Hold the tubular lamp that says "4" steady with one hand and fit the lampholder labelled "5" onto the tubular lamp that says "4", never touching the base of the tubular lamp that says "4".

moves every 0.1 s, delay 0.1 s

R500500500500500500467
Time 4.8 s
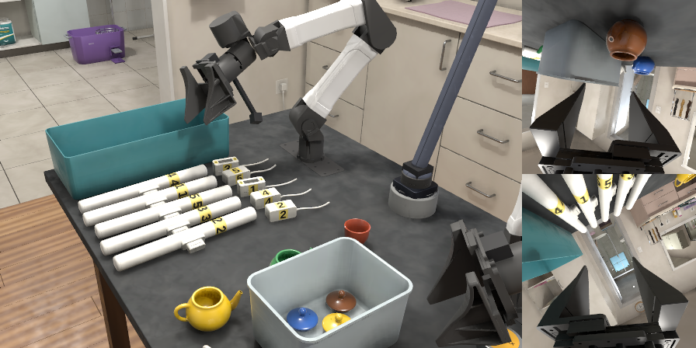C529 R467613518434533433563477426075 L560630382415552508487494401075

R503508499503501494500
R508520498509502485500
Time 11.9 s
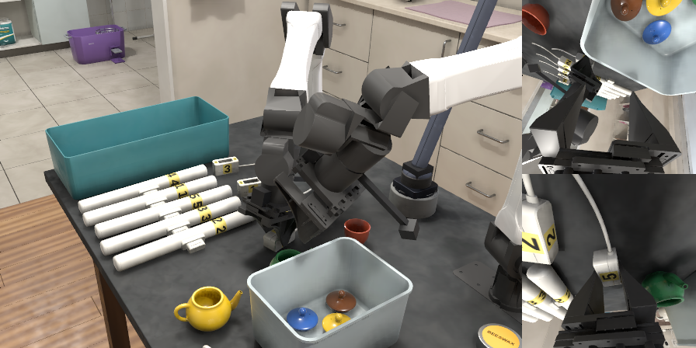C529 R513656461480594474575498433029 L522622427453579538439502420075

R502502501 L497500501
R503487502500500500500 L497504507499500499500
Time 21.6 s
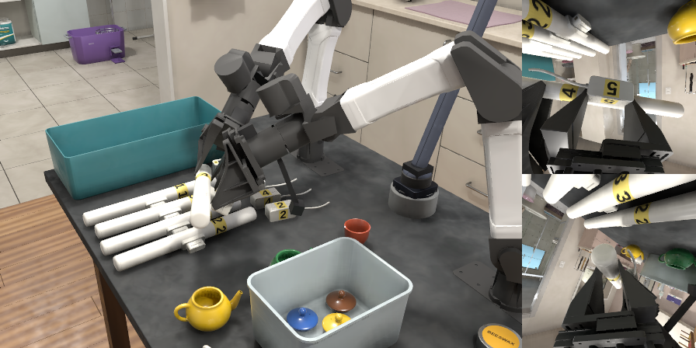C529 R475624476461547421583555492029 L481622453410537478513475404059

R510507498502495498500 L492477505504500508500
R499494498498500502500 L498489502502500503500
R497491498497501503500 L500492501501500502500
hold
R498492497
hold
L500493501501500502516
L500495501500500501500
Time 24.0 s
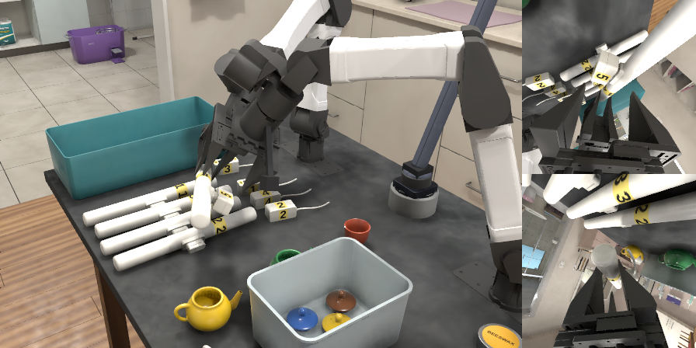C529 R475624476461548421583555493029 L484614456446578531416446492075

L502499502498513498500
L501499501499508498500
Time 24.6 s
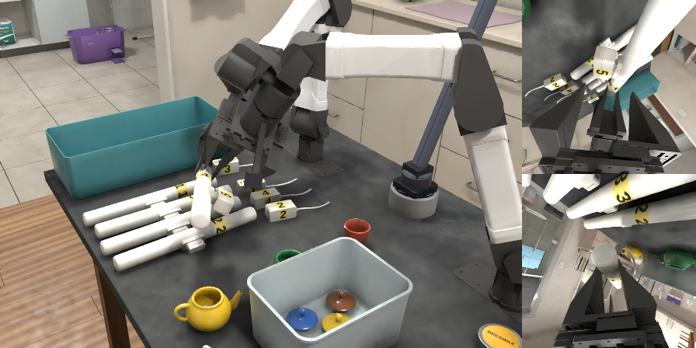C529 R475624476461548421583555493029 L485613456452580536415447504075

hold
hold
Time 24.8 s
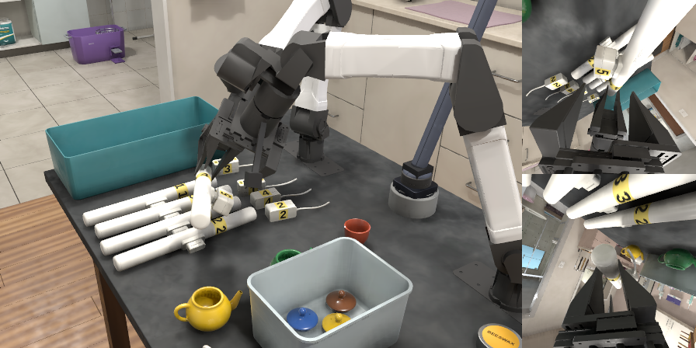C529 R475624476461548421583555493029 L485613457453580537415448505075

L496507500
L492513499
L490517497500501499500
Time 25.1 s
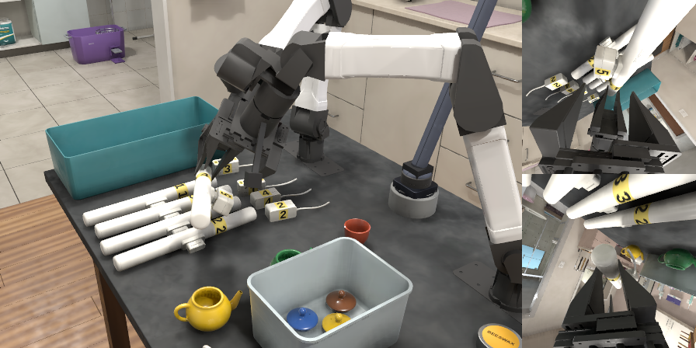C529 R475624476461548421583555493029 L484614457453580537415448505075

L492517496
L492516496500501499500
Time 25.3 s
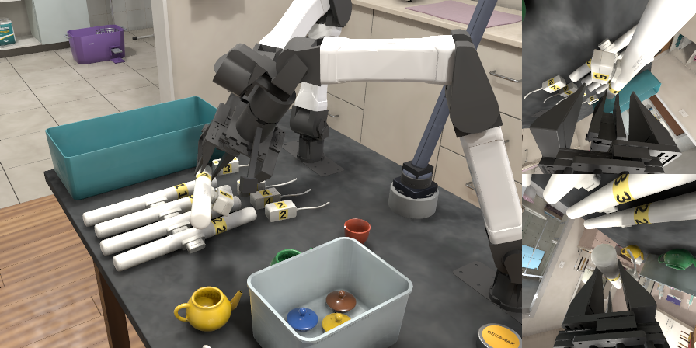C529 R475624476461548421583555493029 L482616456453580537415448505075

L492516496
L491516496
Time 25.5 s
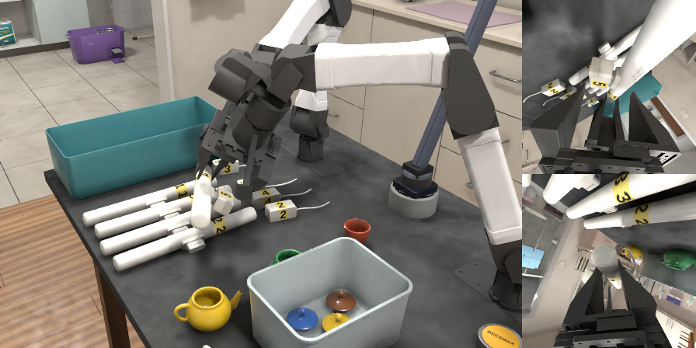C529 R475624476461548421583555493029 L481619455453580537415448506075

L492516495
L493513496
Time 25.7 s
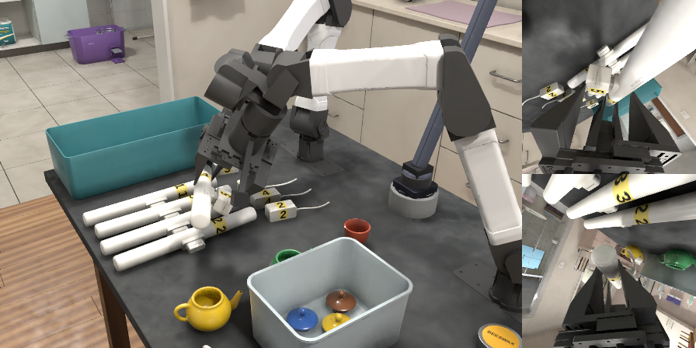C529 R475624476461548421583555493029 L480621455454580537415448506075

L495511497
L497507498
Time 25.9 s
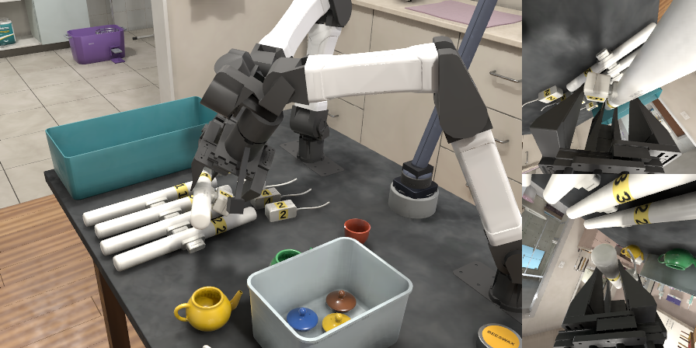C529 R475624476461548421583555493029 L478623454454580537415448506075

L498505499
hold
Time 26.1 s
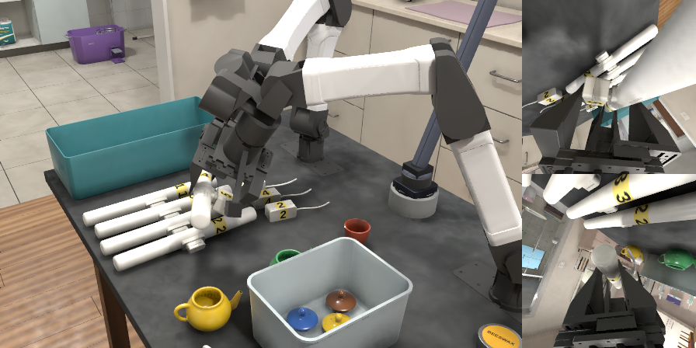C529 R475624476461548421583555493029 L478624454454581537415448506075

hold
L499503499500500500485
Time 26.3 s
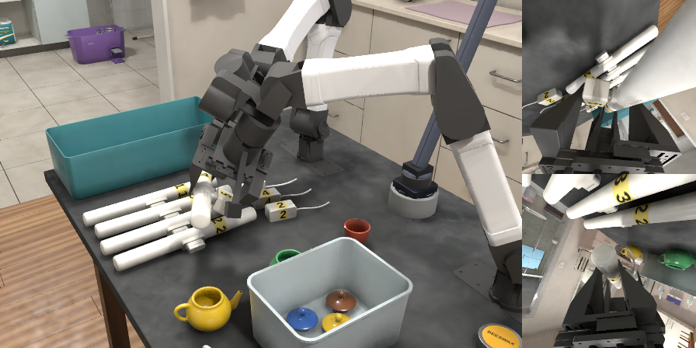C529 R475624476461548421583555493029 L478624454454581537415448506075

hold
hold
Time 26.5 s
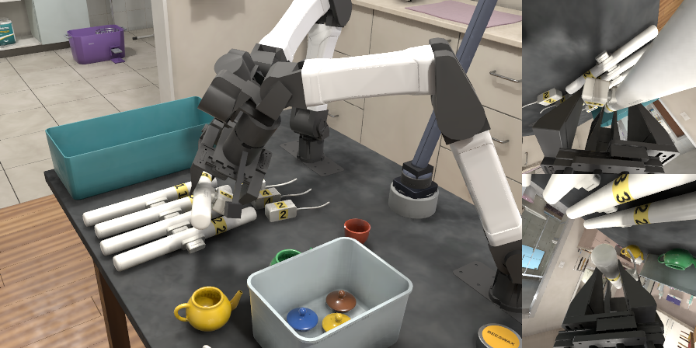C529 R475624476461548421583555493029 L478624453453580537415447505064

R498491497496501502500
hold
R497491497
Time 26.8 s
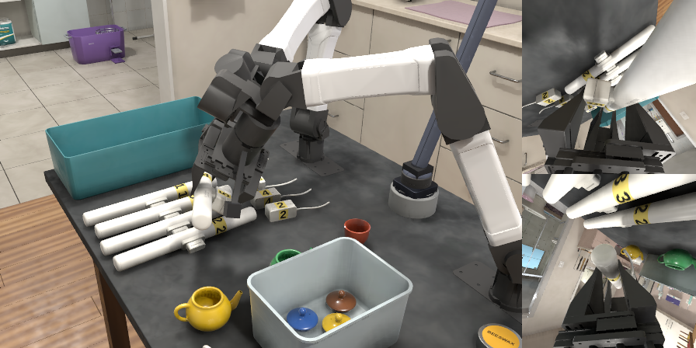C529 R475624476461548421583556493029 L478624454453580537415448506064

L501504500500501499507
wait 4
R498490494496500502500 L501505499500500499511
R499489493496499503500 L502502500
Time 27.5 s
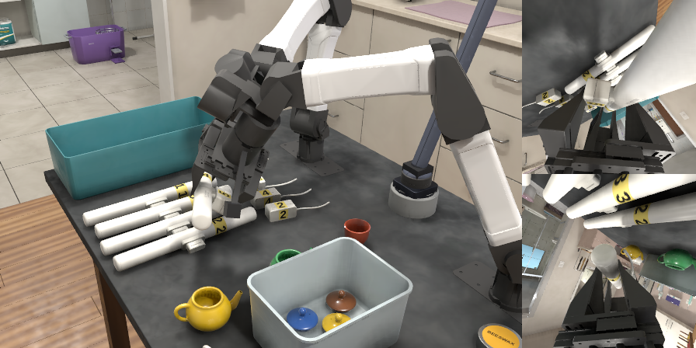C529 R475624475461548421583556493029 L478624454453580537415448506073

R498489493 L506489504500500501500
L512473507500500502500
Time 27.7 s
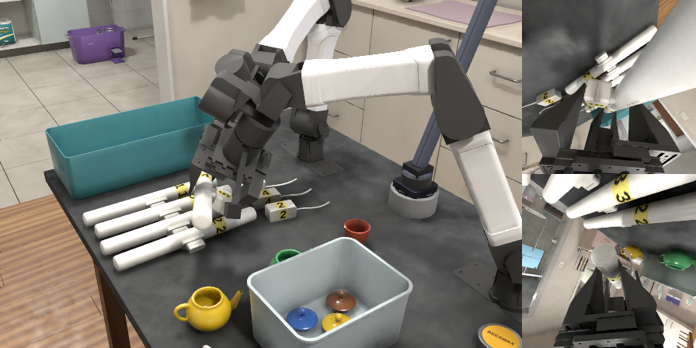C529 R475624475462547421583556493029 L478624454453580537415448506075

L518461511500500503500
R496489497496501501500 L521458512501500503500
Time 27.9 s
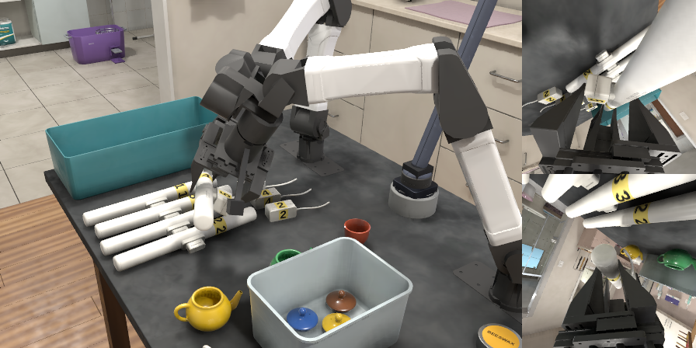C529 R475624475461547421583556493029 L480619455453580537415447506075

R490490508496508497500 L522468504505499503500
R485492521495516492500 L522482493509498502500
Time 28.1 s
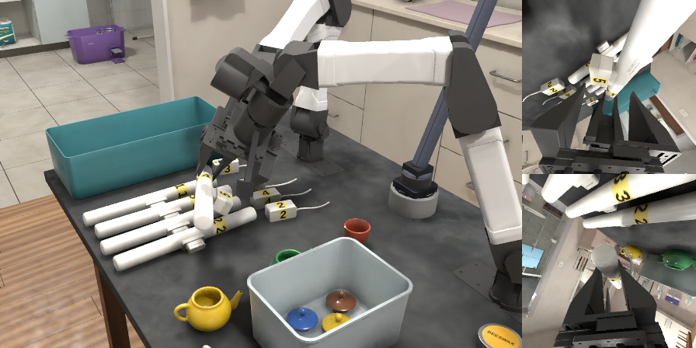C529 R475624476461548421583555492029 L484612457451579537416446505075

R479495533495525488500 L527492486512498502500
R479497538494529487500 L530496482514498502500
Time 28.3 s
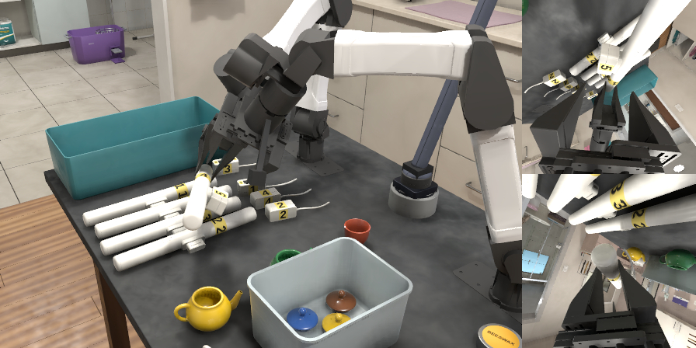C529 R473626481456551426586548482029 L488609455450576542417444500075

R481500541494531486500 L533497481515498503500
R483500542494531487500 L533497484514498503500
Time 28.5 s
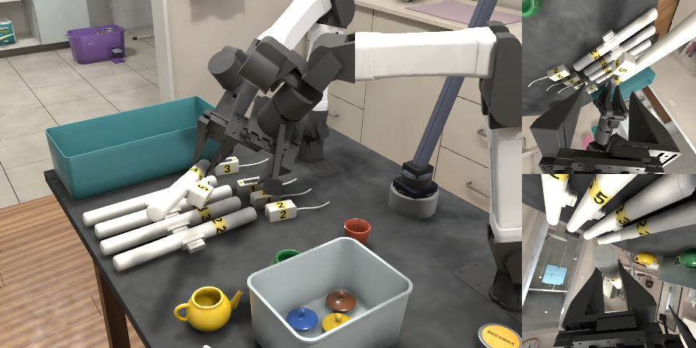C529 R469628490448556436585539465029 L494609452448571548418443494075

R485501544494532488500 L531499488512499503500
R487500545493533489500 L528502492510499502500
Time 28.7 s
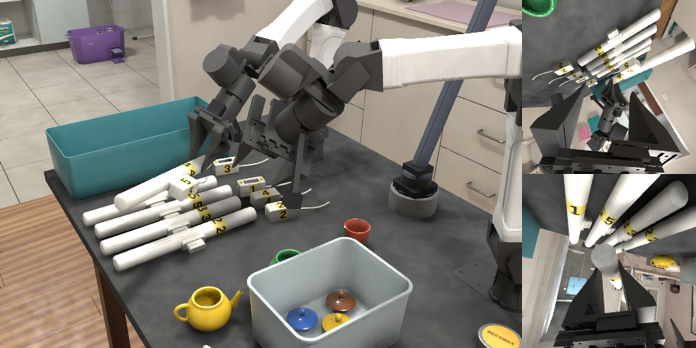C529 R467630499442561446580530447029 L500608449446565553419442488075

R488500543493532490500 L524504494508499502500
R488502540495530491500 L520504496507500502500
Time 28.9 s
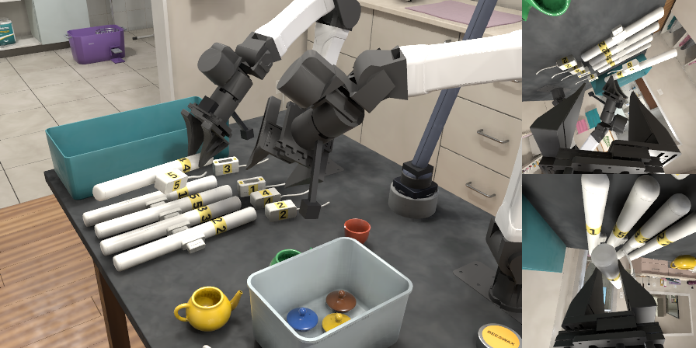C529 R466632508437566458569522431029 L505609447444561556420442484075

R487508535498523492500 L515502497505500502500
R485511529500514493500 L511501498504500501500
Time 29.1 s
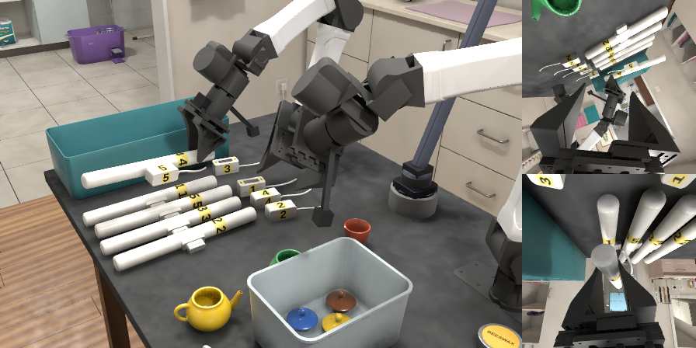C529 R465634516436571469556516419029 L509610447444558559421442482075

R484509521501507496500 L507500498
R484504513500504499500 L505500498502500501500
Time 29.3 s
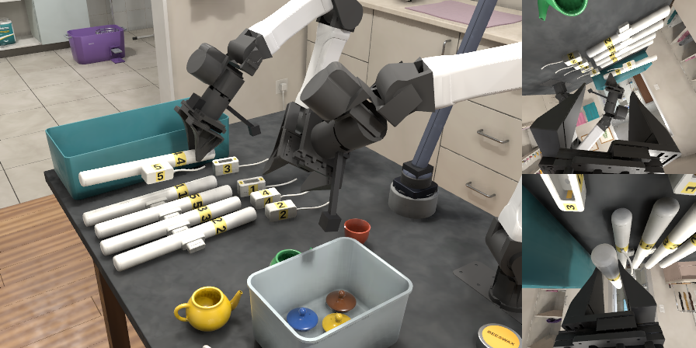C529 R463638522439575475551514415029 L510610446443557560421442480075

R487499506 L503500499
R489495501499501502500
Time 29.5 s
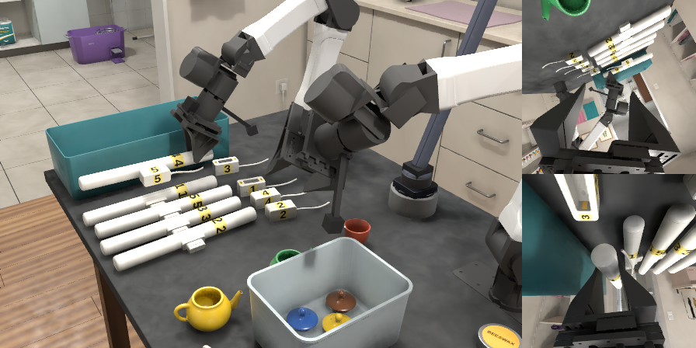C529 R462640525440577477550514414029 L511610446443556560421442480075

R490493498
L501499499
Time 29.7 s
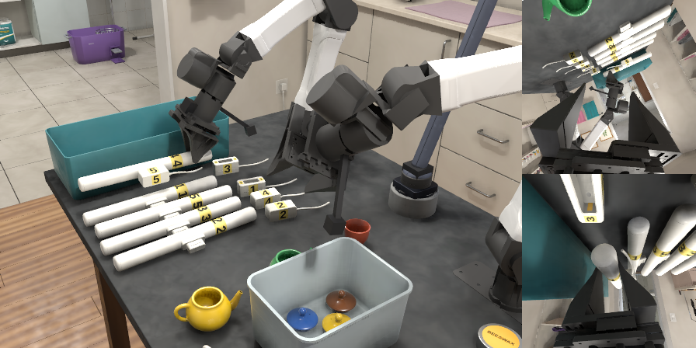C529 R461640525441577478550514414029 L511610446443556560421442480075

hold
hold
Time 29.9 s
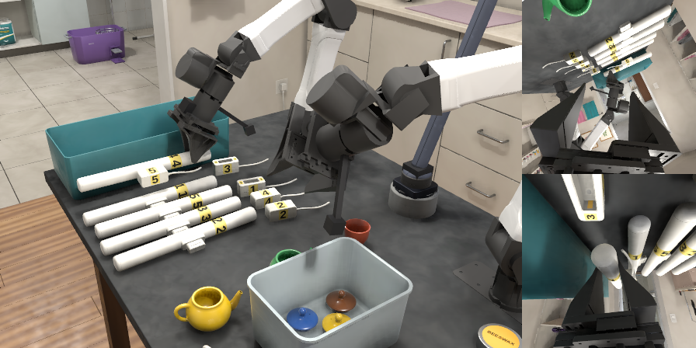C529 R461640525441578478549514414029 L511610446443556560421442480075

hold
R491501503
R488509508499500503500
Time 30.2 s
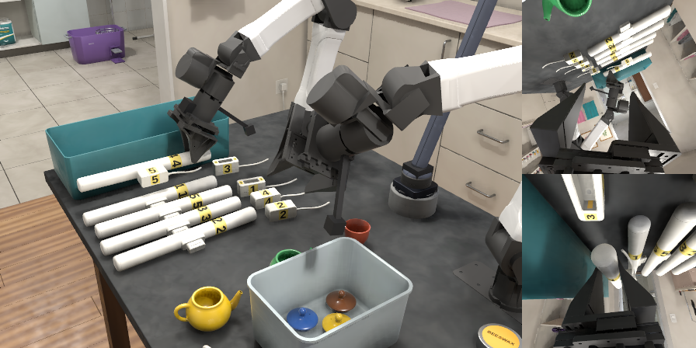C529 R461641525441578478550514414029 L511610446443556560421442480075

R488516508
R490518504
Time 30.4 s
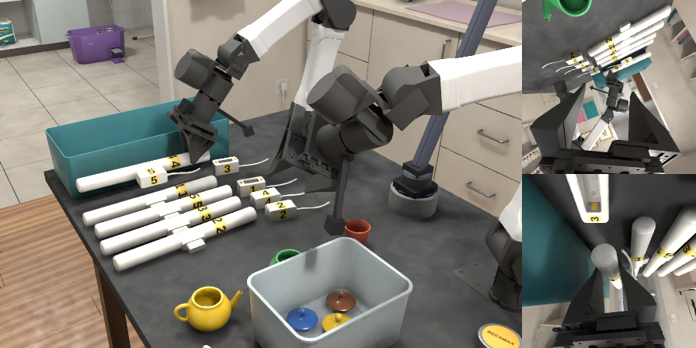C529 R459644528441577479549514414029 L511610446443556560421442480075

R492516500
R493514499
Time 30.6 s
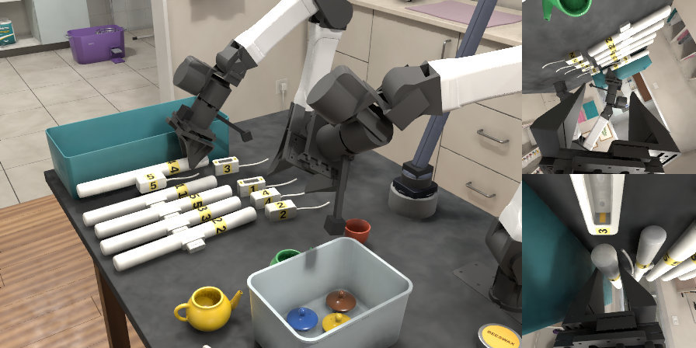C529 R459648529441578479549514414029 L511610446443556560421442480075

R494509498
R495504498
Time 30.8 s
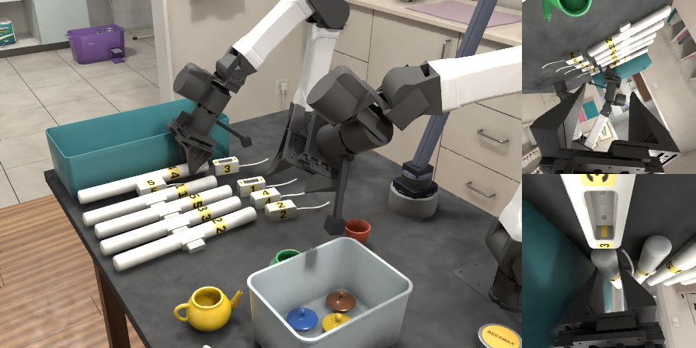C529 R459652529441578479549514414029 L511610446443556560421442480075

hold
hold
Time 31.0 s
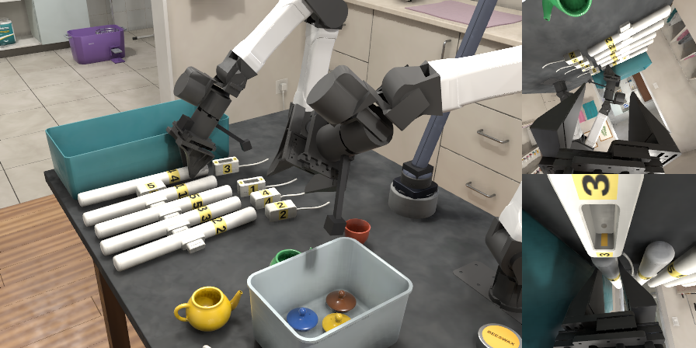C529 R458652529440577478549514414029 L511610446443556560421442480075

hold
R499501499500499500510
